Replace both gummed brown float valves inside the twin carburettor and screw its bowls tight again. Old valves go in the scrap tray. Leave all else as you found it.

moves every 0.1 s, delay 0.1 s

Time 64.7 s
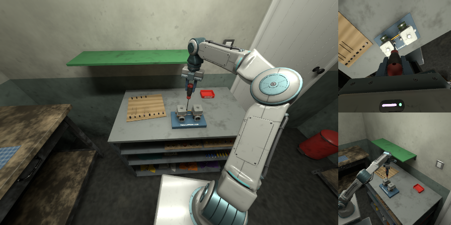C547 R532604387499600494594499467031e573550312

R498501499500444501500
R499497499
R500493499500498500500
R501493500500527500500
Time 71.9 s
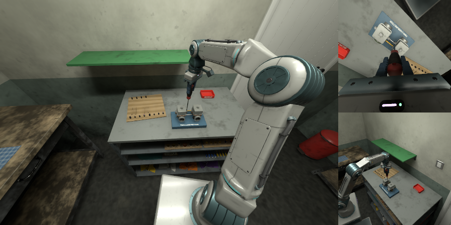C547 R532604385496600503440500420031e561537299

R500502503499442500500
R499502503499442500500e517516516
R499502501500442500500
R500502502499443501500
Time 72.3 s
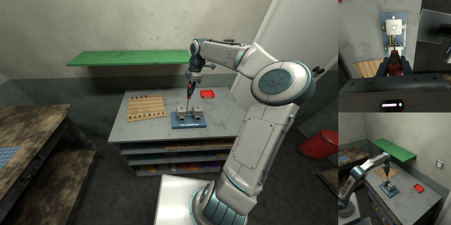C547 R532604386495600499520499402031e568542305

R500502502499443501500
R498502502499443500500e512518516
R498502501499442500500
R498502501499442500500
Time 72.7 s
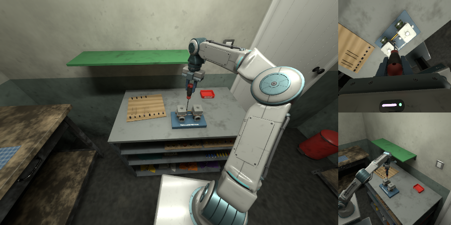C547 R532604387498600494591499459031e574551313

R498502500499443500500
R498501498500447500500
R500497498
R501494501499500500500e499502501
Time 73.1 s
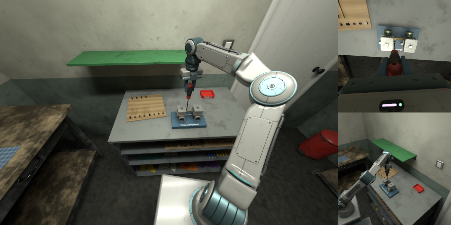C547 R531604386502600494595499530031e576554315

R501494501499528500500e496497499
R501498500500546500500e495491493
R503499499501555500500
R503499498501557500500
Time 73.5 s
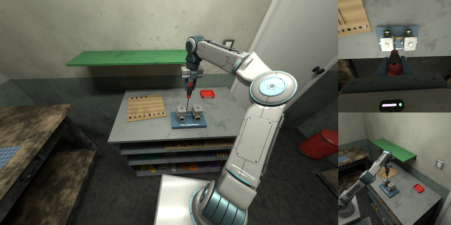C547 R531602387500600493600500500031e575553314

R502499500500557500500
R502499499500556500500
R501499499500556500500e491487487
R502499498500557500500
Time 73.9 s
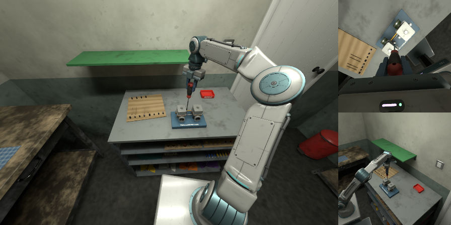C547 R532602386496600496567500426031e571546308

R501500498500557500500
R499499498500557499500
R498499497500556499500
R499500498500556500500e486489488
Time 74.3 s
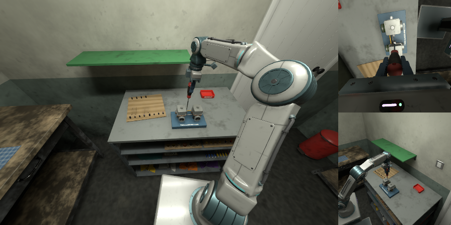C547 R533602385495600501479500402031e563539301

R499500498500557500500
R499500498500557500500
R498499499500557500500
R498499499500557500500
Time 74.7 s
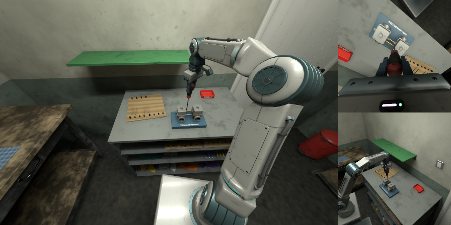C547 R532602385498600504413500450031e557535297

R498499500500557500500
R498500501500556500500e489499499
R498500501500556500500
R499500501500557500500
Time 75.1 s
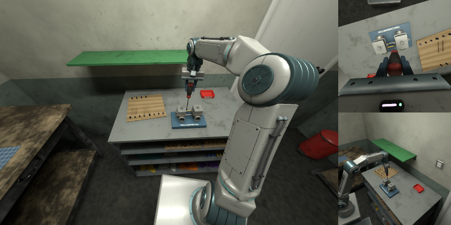C547 R531602385502600505405500530031e551534297

R498499501500557500500
R498499502500557500500
R500500503500557500500
R500500502500557500500e494503507
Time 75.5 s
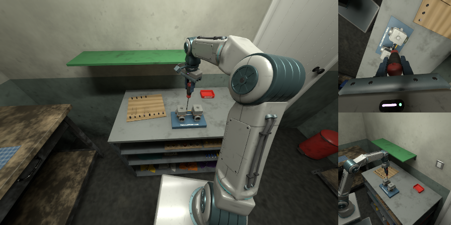C547 R531601386505600501459501591031e546535299

R500499502500557500500
R499499503500557499500
R499500503500556499500
R501500502500556500500
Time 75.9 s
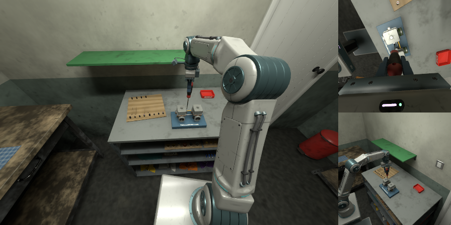C547 R530601386505600497531501595031e544536302

R503500500501557500500
R503500499501553500500
R501501500500534500500
R501503501
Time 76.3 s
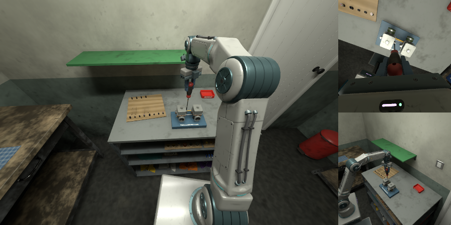C547 R531602387502600495590500543031e541537302

R501504501
R500503500
R500502498500500500500
R501501497
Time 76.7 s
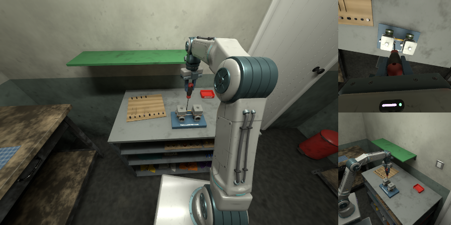C547 R531603387502600494595500532031e541537303

R501501496
R501501496
R501501497
R502501496
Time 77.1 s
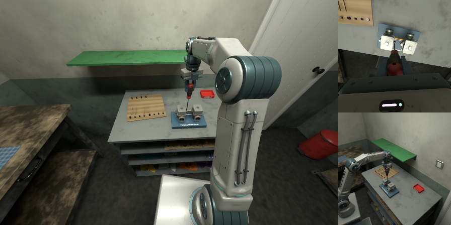C547 R532603386501600495595500532031e541536301

R502501496
hold
R500502500
R499503504
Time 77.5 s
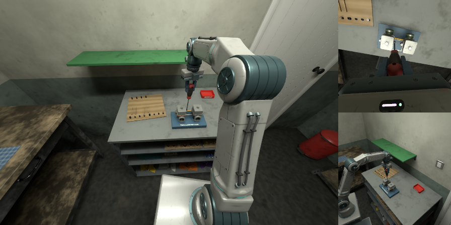C547 R532603385501600497595500532031e541535300

R499503504
hold
hold
hold
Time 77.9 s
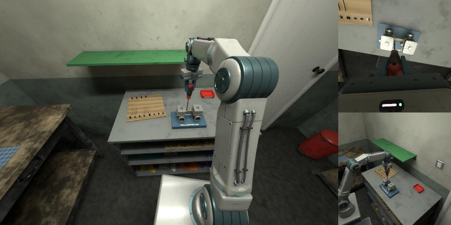C547 R531603387502600494595500532031e541537303

R499501500500477500500e506500500
R498501499500453500500
R498501499500443500500
R498501498500442500500
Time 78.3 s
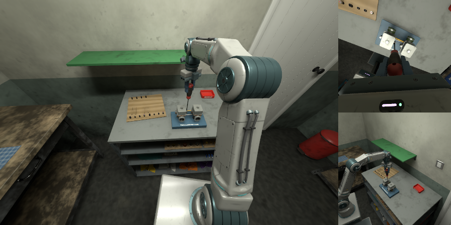C547 R531603386504600495579500561031e543537302

R499501498500442500500
R501501498500442501500
R502501498500442501500
R501501498500442500500e512498495
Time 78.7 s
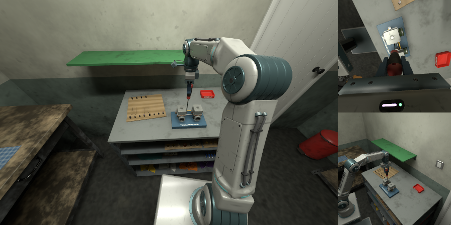C547 R531603386506600499507500600031e545535300

R500501498500442499500
R502501499500442500500
R502501499500442500500
R502501499500442500500
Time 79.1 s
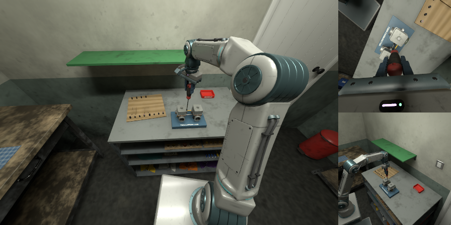C547 R531603385504600504429500571031e550534297

R502502500500443500500
R502502500500443500500e516503503
R502502501500442500500
R502502501500442500500
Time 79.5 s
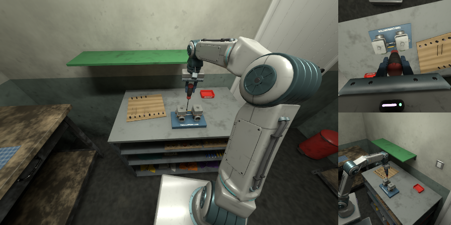C547 R532603384499600505401500483031e557535297

R502502501500442500500
R502502502500442500500
R501502503499442500500e519512513
R501502503499443500500
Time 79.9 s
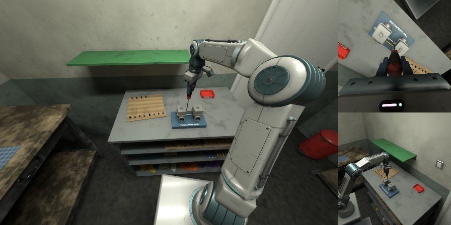C547 R532603385496600503448500415031e563538301

R502502502500443501500
R501502502500442501500
R499502502500442500500e516517516
R498502503499442500500
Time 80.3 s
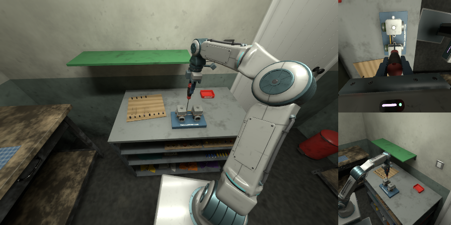C547 R533603386495600499519500402031e568542305

R500502503499442501500
R500502500500443501500
R499502500500443501500
R498502500500442500500
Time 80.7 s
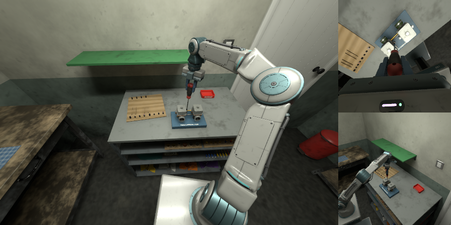C547 R532603386497600495586500450031e573549311

R498502501499442500500e509517515
R498501500499447500500
R500498500
R500494499500500500500
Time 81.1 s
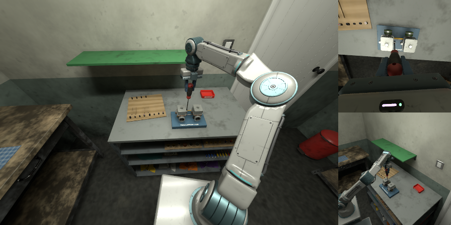C547 R531603386502600494595500530031e576555316

R501493499500528500500
R502496500500546500500
R503499501500555500500
R503499500500557500500e494488489
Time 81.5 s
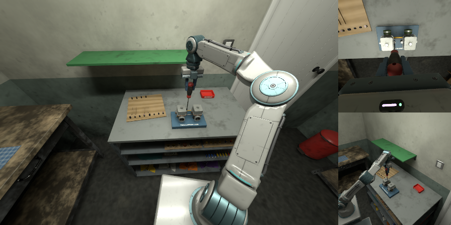C547 R532602387500600494599500490031e574551313

R502499499500557500500
R501500499500556499500
R500500498500556499500
R501499496501557500500
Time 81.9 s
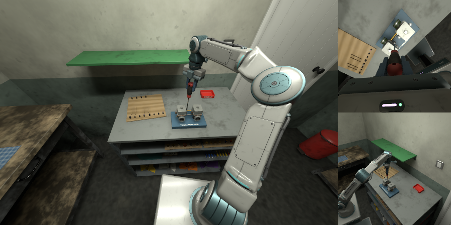C547 R532602386496600496559499419031e570545307

R502499496501557500500e490485484
R501499497500557500500
R499500500499556500500
R499500498500556500500
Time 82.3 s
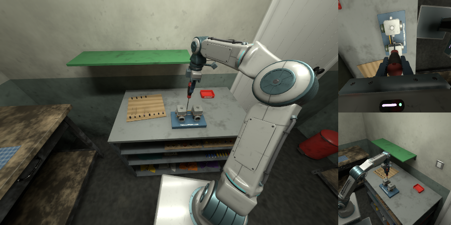C547 R533601385494600500489500401031e566540302

R499500497500557500500
R499499498500557500500
R499499499500557500500
R499500499500557500500e487495496
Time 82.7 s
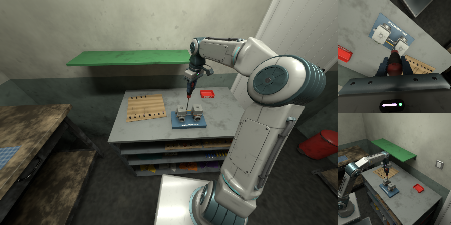C547 R532601384497600504419500441031e559536298

R498499499500557500500
R498499500500556500500
R497500500500556500500
R498500501500557500500
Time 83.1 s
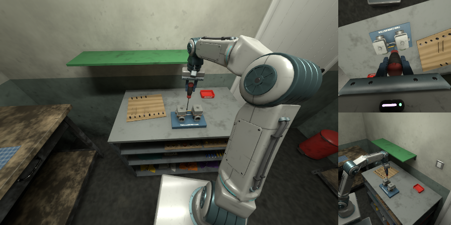C547 R532601384501600505402500521031e553534296

R499499502500557500500
R499499502500557500500
R499500501500557500500e493503507
R500500502500557500500
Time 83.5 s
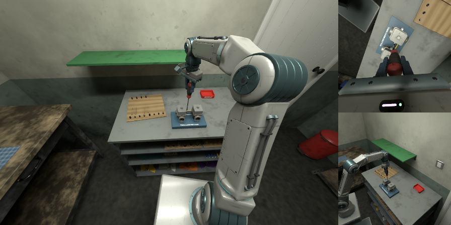C547 R531601385505600502459500591031e547535298

R501500502500557500500
R500500502500556500500
R499500501500556499500
R501499502500557500500
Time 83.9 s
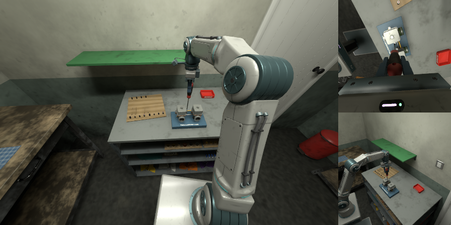C547 R531601385505600498531501595031e545536300

R502499502500557500500
R503500501500553500500
R500502500500533499500e500501501
R501503500500512500500
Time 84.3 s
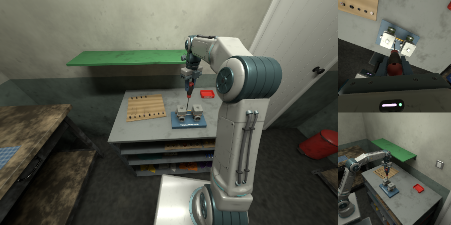C547 R531601386502600494593500536031e542537302

R501504500500502500500
R500504500
R498502501
R498501502500500500500
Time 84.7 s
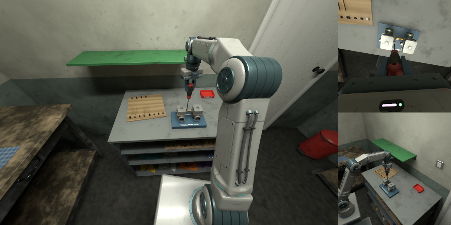C547 R532603386502600494595500532031e542537303

R499501503
R499501504
R498501504
R498501504
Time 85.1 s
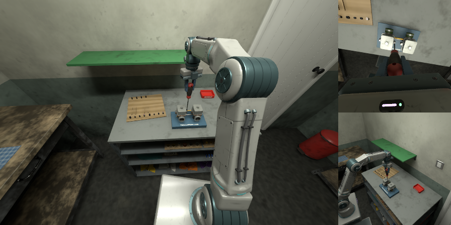C547 R531603387503600493595500532031e542538304

R498501504
R499501504
R500502500
R501503496
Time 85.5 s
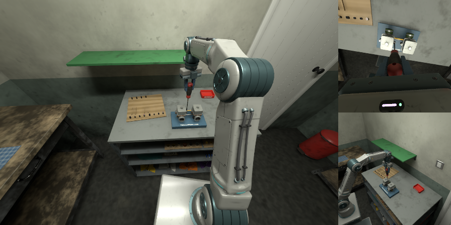C547 R531603388503600492595500532031e542538305

hold
R501501498
hold
hold
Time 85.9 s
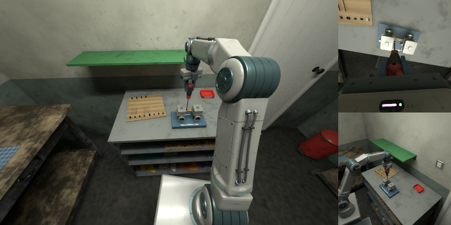C547 R531603387502600494595500532031e542537303

R499501499500476500500
R498501499500453500500
R498501498500443500500
R500501500499442501500
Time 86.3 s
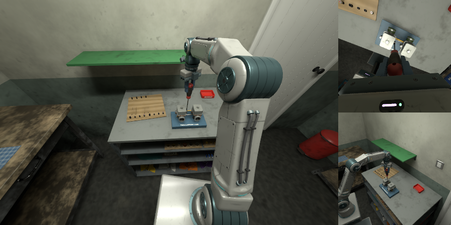C547 R531603386504600495579500561031e543536302

R499501499499442500500
R500501498500442500500
R500501498500442500500e511496493
R502501498500442501500
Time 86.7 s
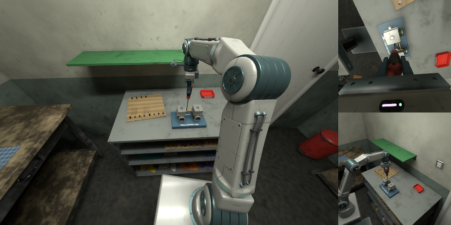C547 R530603386506600499506500600031e545535300

R501501499499442500500
R501502498500442500500
R502502499500442500500
R504502499500442501500e514501496
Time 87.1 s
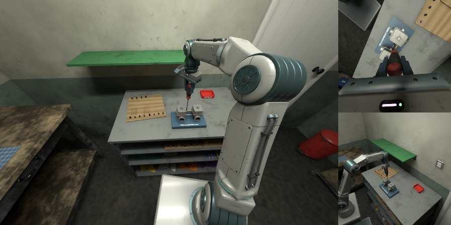C547 R531603385505600503429501570031e550534298

R502502500500442500500e516502499
R502502501500442500500
R502502501500442500500
R502502501500442500500
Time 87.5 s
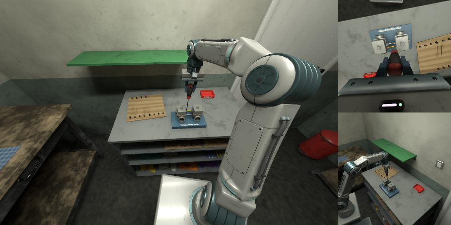C547 R532603384500600505400500492031e556535297

R502502502500442500500
R502502502500443500500e519510509
R503502502500443501500
R502502502500442501500
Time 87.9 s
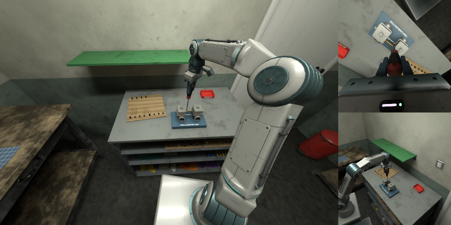C547 R532603385496600503440500420031e562538300

R500502502500442500500
R500502502500442500500
R500502504499442501500e516517517
R500502503499442501500e516519518
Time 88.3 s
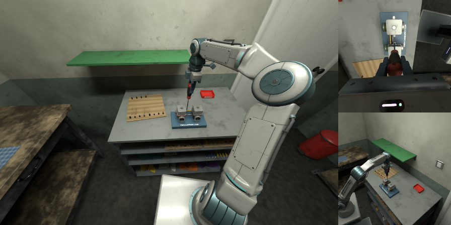C547 R533603386495600499521500402031e569542305

R498502501500442500500
R497502501500442500500
R499502502499443501500
R499502501499443501500
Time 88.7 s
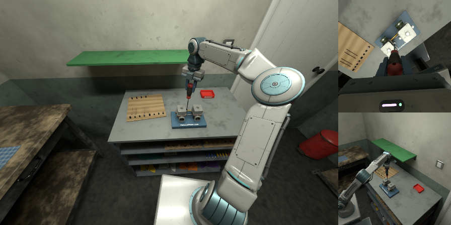C547 R532603387499600495592499462031e574551313

R499502499500442501500e510515512
R498501499500446500500
R499498500
R500494501499500500500
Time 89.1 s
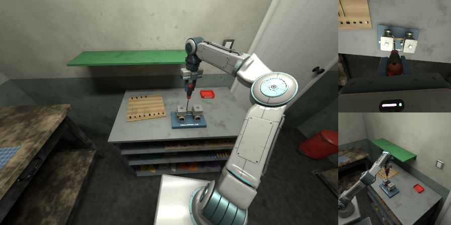C547 R531603387503600494593500538031e577556316

R501494500500528500500
R502497500500547500500
R503499500500555500500e495489490
R503499500500556500500
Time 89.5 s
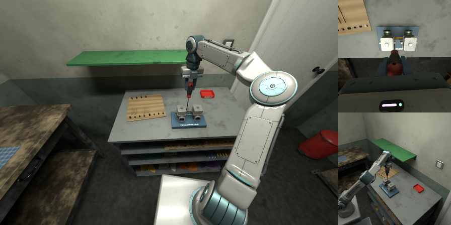C547 R532601387500600494600500492031e574552313

R501500499500557499500
R501499498500557499500
R502499498500556500500e492485485
R502499498500557500500
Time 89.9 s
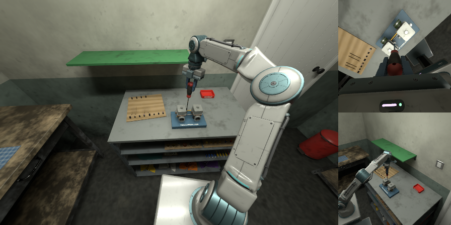C547 R532601386496600496561499421031e571545308

R502500498500557500500
R498500497500556499500e487486485
R499499498500556499500
R500499498500557500500
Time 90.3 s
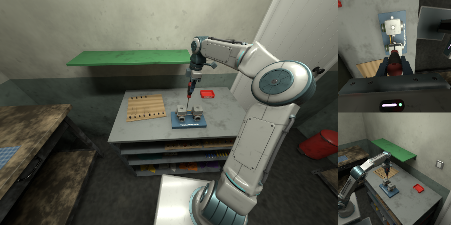C547 R532601385495600500482499402031e565540302

R499499498500557500500
R499499498500557500500
R498500499500557500500
R498500499500557500500e487495495
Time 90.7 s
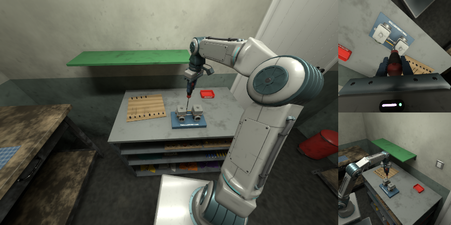C547 R532601385497600504421500439031e559536298

R498499499500556500500
R498499500500556500500
R497499501500557500500
R498500501500557500500
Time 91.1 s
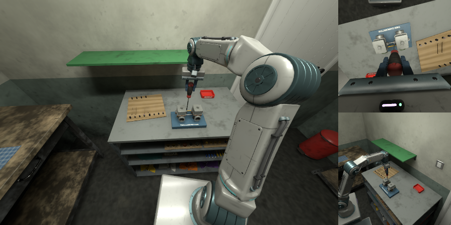C547 R531601385501600505404500528031e552534297

R499500501500557500500
R499500501500557500500
R499500502500557500500e493504508
R498500503500557499500
